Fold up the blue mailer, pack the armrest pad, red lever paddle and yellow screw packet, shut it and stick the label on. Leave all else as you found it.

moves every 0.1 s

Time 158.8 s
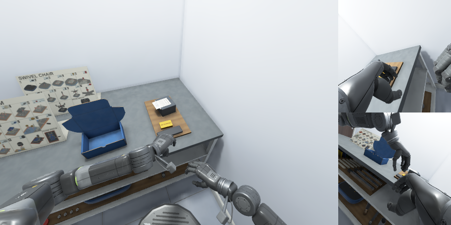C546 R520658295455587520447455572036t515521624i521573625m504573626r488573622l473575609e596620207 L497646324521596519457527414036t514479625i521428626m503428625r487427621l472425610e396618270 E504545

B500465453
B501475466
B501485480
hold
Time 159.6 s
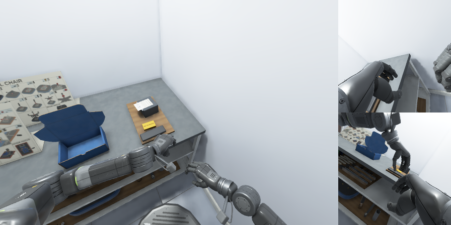C546 R521658295455587521447456572036t515521624i521573625m504573626r488573622l473575609e599620205 L497646324522596520457527414036t514479625i521428626m503428625r487427621l472425610e400618273 E504545

hold
hold
hold
L495500506499496500500
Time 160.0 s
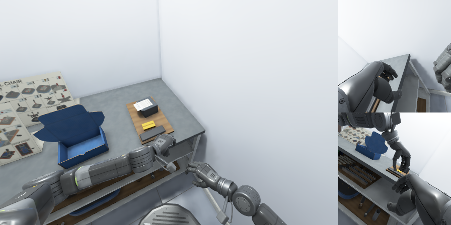C546 R520658295455587521447456572036t515521624i521573625m504573626r488573622l473575609e599620205 L497646324521596520457527414036t514479625i521428626m503428625r487427621l472425610e400618273 E504545

L489499513497490501500t501505500i500494500m501494500r500494500l500494500
L481499523495483502500t501511500i500489500m501488500r500489500l500489500
L475499532493477502500t500514500i500486500m500486500r500486500l501488500
L470499537492472503500m500490500
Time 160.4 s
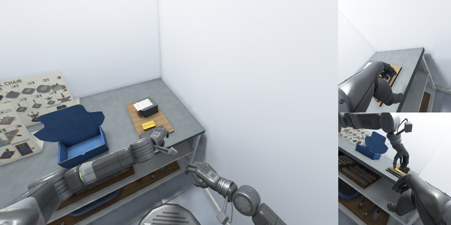C546 R520658295455587521447456572036t515521624i521573625m504573626r488573622l473575609e599620205 L488646334514598516482519403060t515490625i521415626m504415625r487415621l473413610e403618274 E504545

L468499539491471503500e517499516
L467499540491470503500l500498499e519497519
L467499540492470504500e521496520
L469499538492472504500e522494521
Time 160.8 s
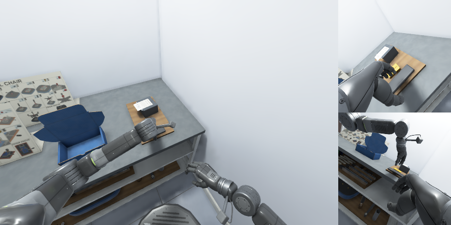C546 R520658295455587521447456572036t515521624i521573625m504573626r488573622l473575609e599620205 L473646351504600507525506403066t515494625i521413626m504412625r487412621l474413610e410618281 E504545

L472498535492474503500
L478499526494480502500l499497499
L485499517497487502500
L493499509499494501500
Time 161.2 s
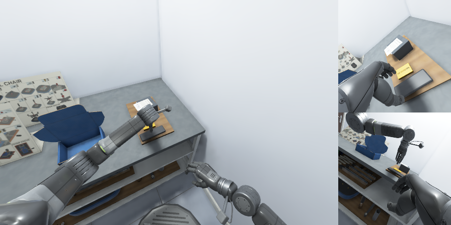C546 R520658295455587520447456572036t515521624i521573625m504573626r488573622l473575609e599620205 L465646360500600500549500413066t515494625i521413626m504412625r487412621l474413610e417615288 E504545

hold
L499500500
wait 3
L499500500
L498500501
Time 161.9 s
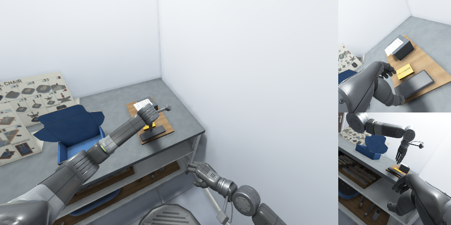C546 R520658295455587520447456572036t515521624i521573625m504573626r488573622l473575609e599620205 L465646360500600500549500413066t515494625i521413626m504412625r487412621l474413610e418615288 E504545

hold
hold
hold
L503506502t500499500i500499500
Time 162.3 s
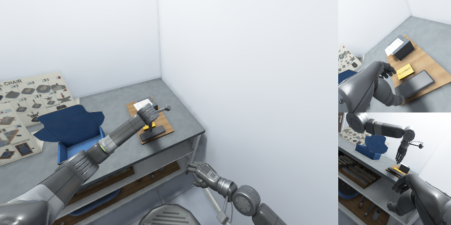C546 R520658295455587520447456572036t515521624i521573625m504573626r488573622l473575609e599620205 L465646361500600500549500413066t515494625i521413626m504412625r487412621l474413610e418615288 E504545

L507514503t501494500i500501500m500502500
L509524504500501500500t500499500i500499500m500501500
L508530504t501494500i499502500m500502500
L504531502500501500500t500503500i500500499m500499500l499496499
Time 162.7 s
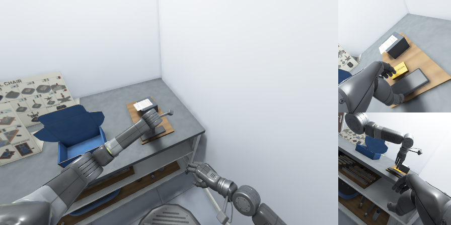C546 R520658295455587520447456572036t515521624i521573625m504573626r488573622l473575609e599620205 L468657362500600500548500412061t515490625i521413626m504414625r487412621l474413610e421617287 E504545

L501527500
L500522500m500499500l499497499
L500517500l499500500e501502498
L499512500l500501500
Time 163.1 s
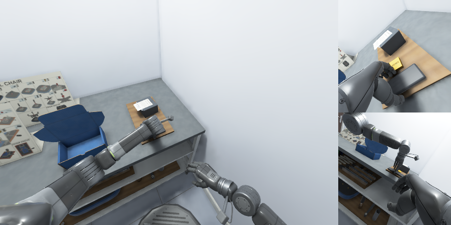C546 R520658295455587521447456572036t515521624i521573625m504573626r488573622l473575609e599620205 L468666362500600500548500412064t515493625i521413625m504414625r487412621l472410609e422619285 E504545

L498507501
L499505500
Li500500501m500497501
L498503501m500496501
hold
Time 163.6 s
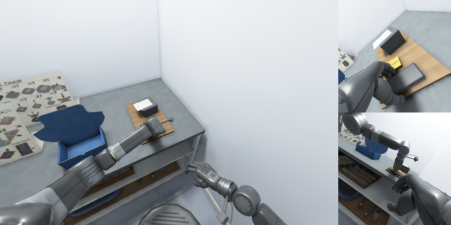C546 R520658295455587521447455572036t515521624i521573625m504573626r488573622l473575609e599620205 L468666363500600501548501412064t515493625i521413626m504416625r487412621l473411609e422619285 E504545

Lm500495501 E502500
L498503501m500494501 E518502
E547505
Lm500494500 E581509
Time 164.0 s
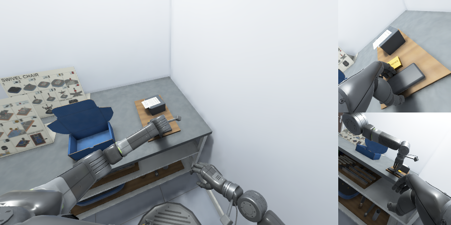C547 R528658292458587526456455578036t515521624i521573625m504573626r488573622l473575609e595620194 L484666365500600501538501407065t515493625i521413626m504414626r487412621l473411609e430619294 E510546

E606512
Lm500495500 E618513
E611512
E587510
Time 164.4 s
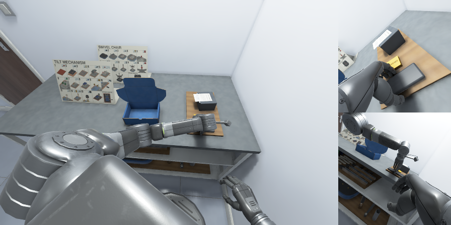C550 R554657270474587542497455589036t515521624i521573625m504573626r488573622l473575609e569618152 L549665355501600501490501400066t515493625i521413626m504412625r487412621l473411609e468618317 E538549

E553506
hold
hold
hold
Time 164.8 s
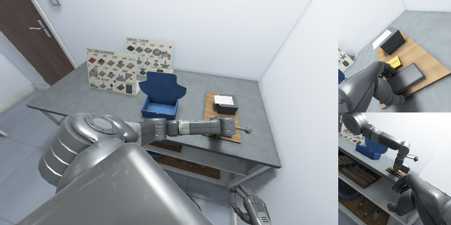C550 R559656262480587545508455589036t515521624i521573625m504573626r488573622l473575609e558618143 L566665347501600501477501403066t515493625i521413626m504412625r487412621l473411609e480618320 E545550

Lm500497501
hold
hold
Lt500498500i500501500m500502500r500504500l500504500
Lt500496500i500503500m500504500r500505500l500506500
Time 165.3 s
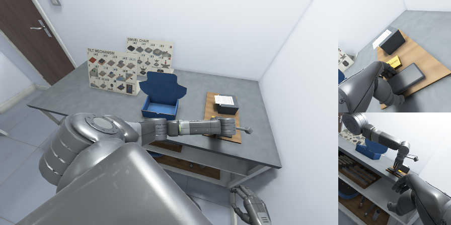C551 R559656262480587545509456589036t515521624i521573625m504573626r488573622l473575609e558618143 L566665347501600501477501403065t515493625i521414626m504412626r487414621l473414609e480618320 E545550

Lm500505500r500505500
Lt500496500i500503500m500505500r500505500l500505500
Lt500496500i500504500m500505500r500505500l500506500
Lm500505500r500505500l500506500
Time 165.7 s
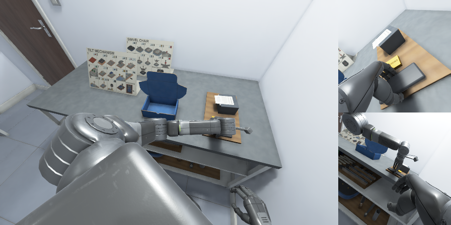C551 R559656262480587545509456589036t515521624i521573625m504573626r488573622l473575609e558618142 L565665347500600500477500403055t515488625i521418626m504418626r487420621l473421609e480618320 E545550

Lt500496500i500504500m500506500r500505500l500505500
Lt500501500i500505500r500499500l500505500
Lm500506500r500499500l500505500
Li500501500m500506500l499505500
